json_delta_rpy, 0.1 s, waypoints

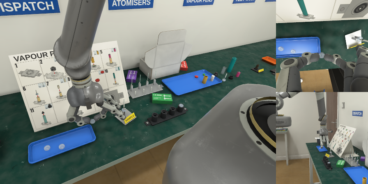R 522 72 877, -2 -7 -100, -35 -94 7, 12, tips 0 -19 158, 30 110 168, 0 16 160, -30 110 168. Camera 111 259 1354, 55 -56 -61, -68 -73 6

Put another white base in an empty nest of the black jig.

{"arm": {"position": {"x": -30.6, "y": -72.2, "z": 0.0}, "rotation": {"roll": -0.3, "pitch": 0.5, "yaw": -8.4}, "grip": 0.00, "thumb": {"thumb_x": 0.0, "thumb_y": 2.1, "thumb_z": -0.9}, "index": {"index_x": 0.0, "index_y": -0.1, "index_z": 0.1}, "middle": {"middle_x": 0.0, "middle_y": -3.7, "middle_z": -1.8}, "ring": {"ring_x": 0.0, "ring_y": -0.1, "ring_z": 0.1}}}
